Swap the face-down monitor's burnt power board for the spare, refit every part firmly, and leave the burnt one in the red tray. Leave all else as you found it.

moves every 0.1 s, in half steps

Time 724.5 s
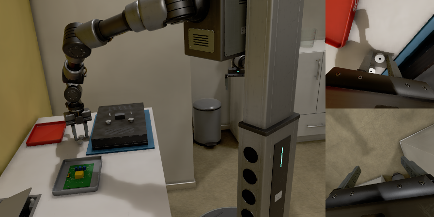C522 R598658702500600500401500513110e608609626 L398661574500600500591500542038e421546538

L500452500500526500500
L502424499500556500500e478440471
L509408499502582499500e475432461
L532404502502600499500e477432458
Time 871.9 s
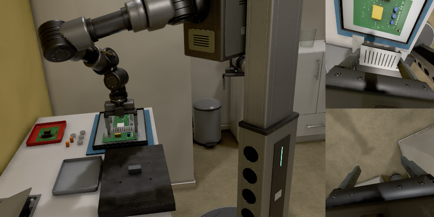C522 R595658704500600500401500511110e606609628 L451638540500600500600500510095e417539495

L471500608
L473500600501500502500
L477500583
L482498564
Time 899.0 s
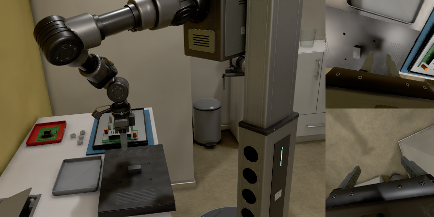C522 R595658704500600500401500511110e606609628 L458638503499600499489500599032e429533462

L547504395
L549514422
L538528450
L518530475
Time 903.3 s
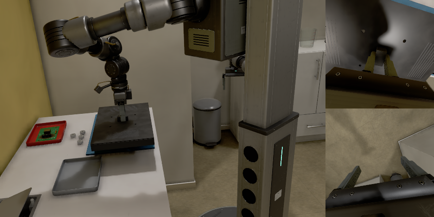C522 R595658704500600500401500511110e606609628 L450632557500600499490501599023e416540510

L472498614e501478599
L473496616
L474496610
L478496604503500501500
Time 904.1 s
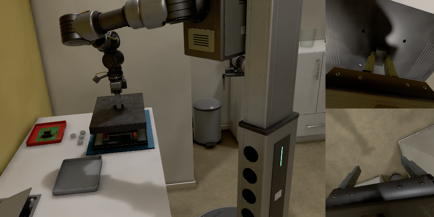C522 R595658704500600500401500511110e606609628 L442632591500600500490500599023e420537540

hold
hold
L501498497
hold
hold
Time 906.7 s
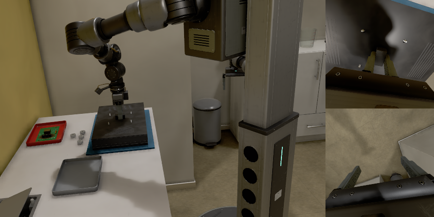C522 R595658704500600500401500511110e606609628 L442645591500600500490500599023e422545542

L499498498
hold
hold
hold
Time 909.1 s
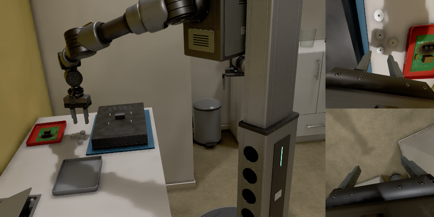C522 R595658704500600500401500511110e606609628 L397649586501600499400501509044e423549540

L498548501501434502500
L500524500501462502500
hold
L500500500
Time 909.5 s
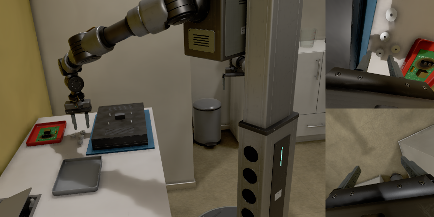C522 R595658704500600500401500511110e606609628 L397653586500600500401500485044e426554542

hold
L500502500500500500494
L500516500500490500500
L501532502500480500500
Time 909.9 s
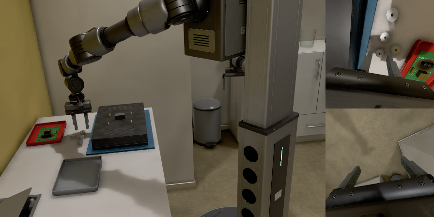C522 R595658704500600500401500511110e606609628 L397655586500600500402500481038e426555542

L501538502498472501500
L501532502500472500500
L500518500500480500500
hold
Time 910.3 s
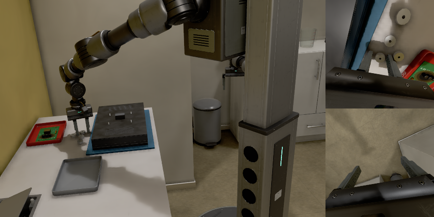C522 R595658704500600500401500511110e606609628 L397661586500600500406500466038e430559546

hold
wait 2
L500500500500500500482
hold
hold
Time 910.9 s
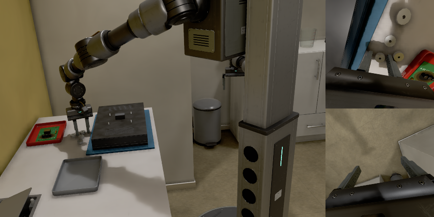C522 R595658704500600500401500511110e606609628 L397661586500600500406500466034e430559546

hold
hold
hold
L500488500
L500466500500498500500
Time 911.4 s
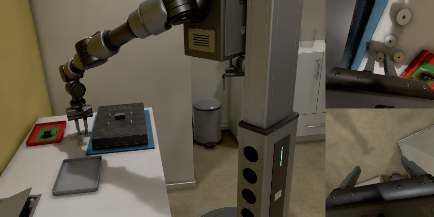C522 R595658704500600500401500511110e606609628 L397660586500600500406500466023e429559546

L500436500500494500500e466458466
L504412500500490500500
L520402498500488500500
L548410495500486500500
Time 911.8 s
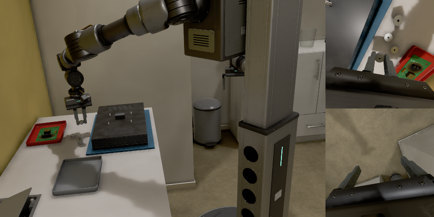C522 R595658704500600500401500511110e606609628 L398645586500600500408500461023e423550537

L577434492500488500500e475464450
L601462489500488500500e480466463
L614486489499488498500e487470482
L620498487499486498500e494486490
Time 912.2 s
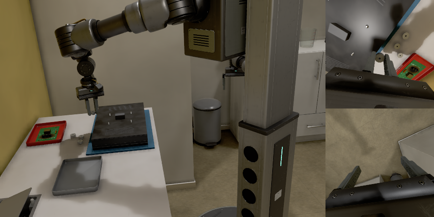C522 R595658704500600500401500511110e606609628 L415636585499600500412499453023e419544529

L620502487499486498500e499490505
L620502487499486498500e503498512
L617502489501486497500e506502522
L609500492501488497500e507498531
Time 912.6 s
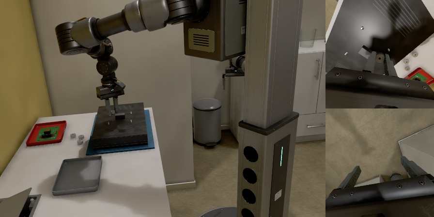C522 R595658704500600500401500511110e606609628 L438636583499600500416499445023e419543531

L594500491499488498500
L575500493499488498500
L550500494499488498500
L526500496
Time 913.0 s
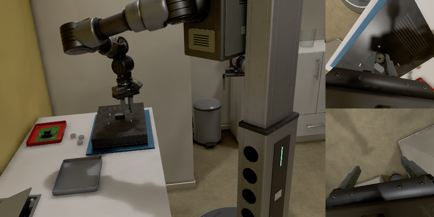C522 R595658704500600500401500511110e606609628 L453636581500600500421500439023e420544536

hold
hold
hold
L503516494
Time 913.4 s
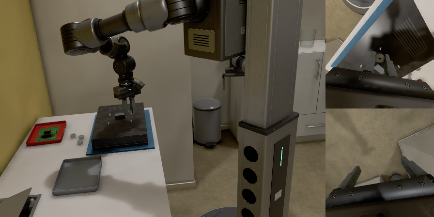C522 R595658704500600500401500511110e606609628 L454636581500600500422500438023e421545537

L507530489
L507536489
L502528496
L499516498
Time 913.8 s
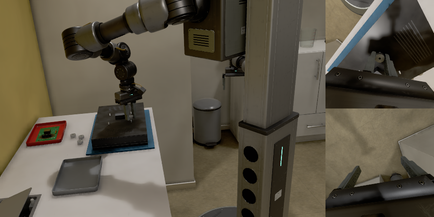C522 R595658704500600500401500511110e606609628 L455643580500600500422500438023e422549536

L500506500
hold
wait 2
L502502499
L502506499
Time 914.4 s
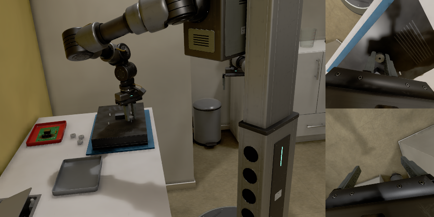C522 R595658704500600500401500511110e606609628 L455643579500600500422500438023e422549536

L502508499
L500510500
L500510500
L500508500
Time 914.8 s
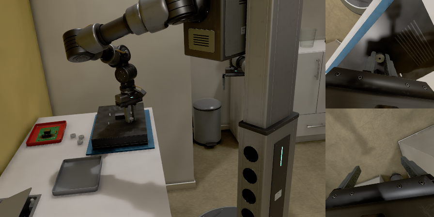C522 R595658704500600500401500511110e606609628 L455645580500600500422500438023e422550535

L500504500
hold
hold
L500502500500522500500
L500502500500548500500e499492505
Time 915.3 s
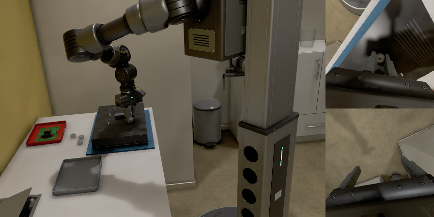C522 R595658704500600500401500511110e606609628 L455645580500600500417500444023e422550535

L500502500500584500500
L500502500500608500500
L500502500500622500500e497482511
L500502500500624500500
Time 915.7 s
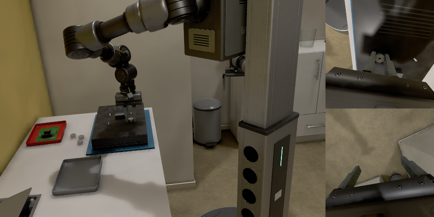C522 R595658704500600500401500511110e606609628 L455645580500600500401500511023e422548537

L502502499500624500500
L502502499500624500500e498484513
L502502499500624500500
L502502499500624500500
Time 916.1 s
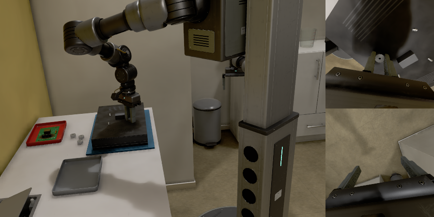C522 R595658704500600500401500511110e606609628 L455645580500600500440500580023e421544540

L502502499500624500500e501484513
L502502499500624500500
L502502499500624500500
L502502499500622500500e503484517
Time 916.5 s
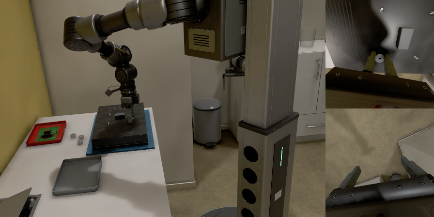C522 R595658704500600500401500511110e606609628 L455645580500600500518500598023e421541542

L502502499500622500500
L502502499500624500500
L502502499500624500500e504482519
L502502499498624501500e501492509
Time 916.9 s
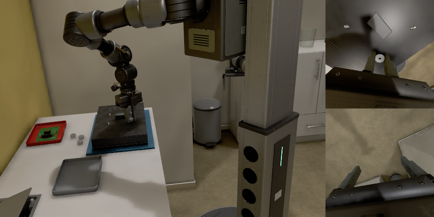C522 R595658704500600500401500511110e606609628 L455645580500600500584500554023e421537544

L501502497498622501500
L501502497499622498500
L501502497499622498500e500506496
L501502497500624500500
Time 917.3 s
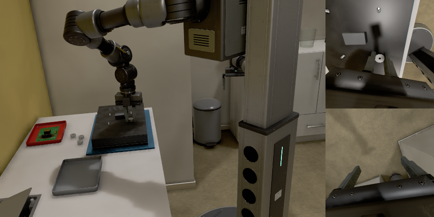C522 R595658704500600500401500511110e606609628 L455645580500600500597500475023e422537545

L501502497500624500500e500506496
L501502497500624500500e502506499
L501502497500622500500
L501502497500622500500e501500502
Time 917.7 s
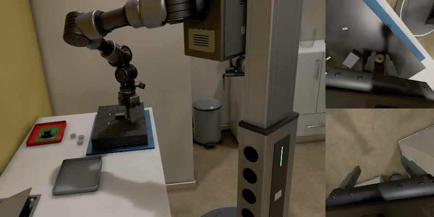C522 R595658704500600500401500511110e606609628 L455645580500600501548500412023e421537545

L501502497498624501500e502502503
L499502498498616501500
L499502498499578498500
L499502498499536498500
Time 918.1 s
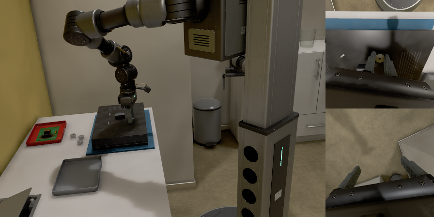C522 R595658704500600500401500511110e606609628 L455645580500600500485500401023e422537545

hold
hold
L499502498500476500509
L499502498500450500500
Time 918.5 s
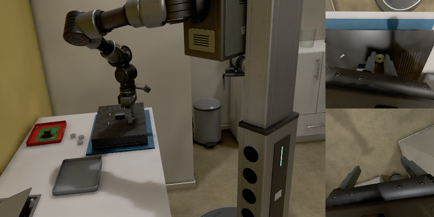C522 R595658704500600500401500511110e606609628 L455645579500600500492500400028e422537545

L499502498500416500500
L500500500500392500500
L500500500498378501500
L501500502498376501500e500514493
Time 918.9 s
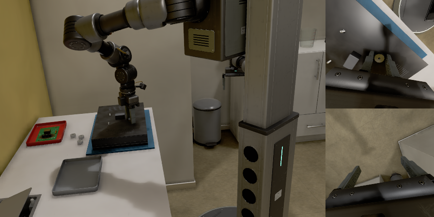C522 R595658704500600500401500511110e606609628 L455646579500600500559500419032e421540542

L500500500500378500500
L500500500501376502500
L500500500501376502500
L500500500500376500500
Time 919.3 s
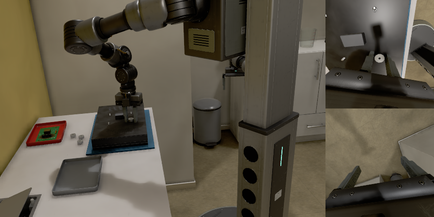C522 R595658704500600500401500511110e606609628 L455646579500600500599500489032e421544540

L500500500500376500500e501514490
L500500500500378500500
L500498500500376500500
L499500498500376500500
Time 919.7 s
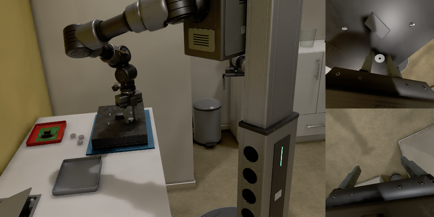C522 R595658704500600500401500511110e606609628 L455645579500600500576500565032e422547538

L500500500500376500500
L500500500500376500500e504516495
L502500499500376500500
L502500499500376500500
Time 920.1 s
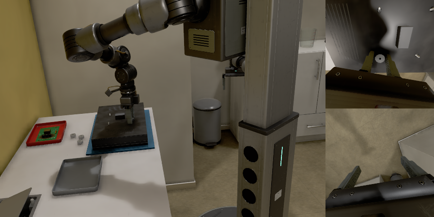C522 R595658704500600500401500511110e606609628 L455645579500600500504500600032e422550535

L502500499500376500500
L500500500498376501500e502512496
L500500500500376500500e503504501
L500500500500376500500e499492505
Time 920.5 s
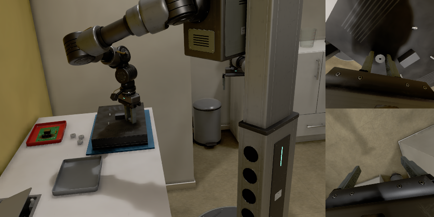C522 R595658704500600500401500511110e606609628 L455645579500600500429500571032e423553534

L500498500500376500500
L500498500500376500500
L500500500500376500500e501500502
L500500500500376500500e499492505
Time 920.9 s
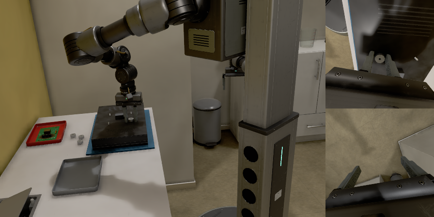C522 R595658704500600500401500511110e606609628 L455645579500600500400500495032e423553534

L498498501500376500500
L500500500500384500500
L500500500500422500500
hold
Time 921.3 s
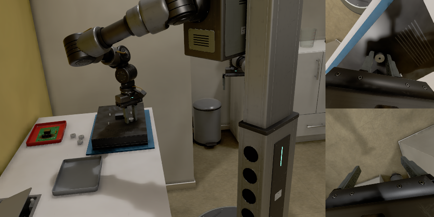C522 R595658704500600500401500511110e606609628 L455645580500600500423500436032e423554534

hold
hold
L502500499500522500488
L502500499500548500500
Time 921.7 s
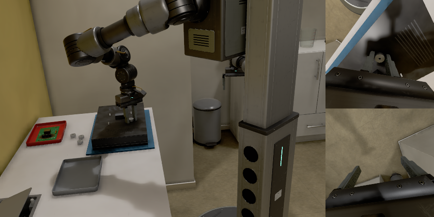C522 R595658704500600500401500511110e606609628 L455645579500600500419500442023e423554534

L500500500500582500500e495484508
L500500500500606500500
L500500500500620500500
L500500500500622500500
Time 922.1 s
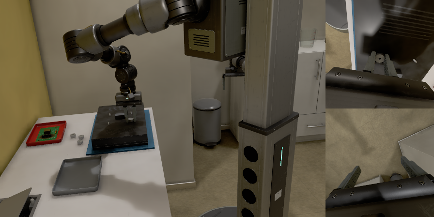C522 R595658704500600500401500511110e606609628 L455645579500600500400500508023e422551535

L500500500500624500500e497482511
L500500500500624500500
L502500499500624500500
L502500499500624500500
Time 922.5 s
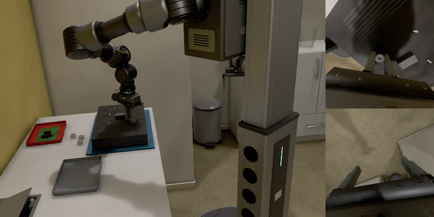C522 R595658704500600500401500511110e606609628 L455645579500600500438500578023e422548537

L502500499500624500500e499482514
L502500499500624500500
L502500499500624500500
L502500499500624500500
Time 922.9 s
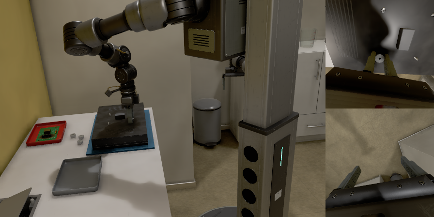C522 R595658704500600500401500511110e606609628 L455645580500600500516500599023e421545539

L502500499500622500500e500480516
L502500499500622500500
L502500499500624500500
L502500499500624500500
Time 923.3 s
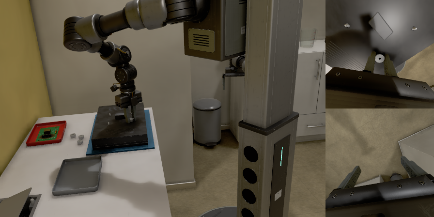C522 R595658704500600500401500511110e606609628 L455645580500600500583500556023e421541542

L501500497500624500500e501478518
L501500497500624500500
L501500497500624500500
L501498497500624500500e501494506
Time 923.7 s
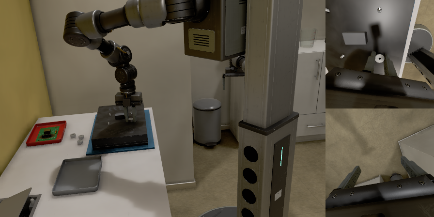C522 R595658704500600500401500511110e606609628 L455645580500600500597500477023e422537545

L501498497500624500500
L501498497500624500500e500494504
L501498497500624500500e501504497
L499498498500624500500
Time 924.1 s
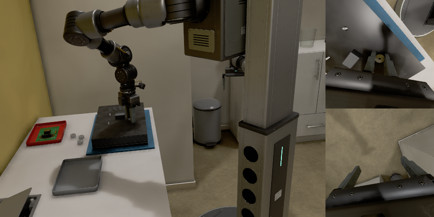C522 R595658704500600500401500511110e606609628 L455645580500600500549500413023e422537545

L499498498500624500500
L499498498500616500500
L499498498500576500500
L499498498500534500500
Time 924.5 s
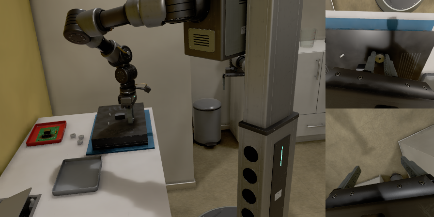C522 R595658704500600500401500511110e606609628 L455645580500600500487500401023e422536547

hold
hold
hold
L499498498500476500509
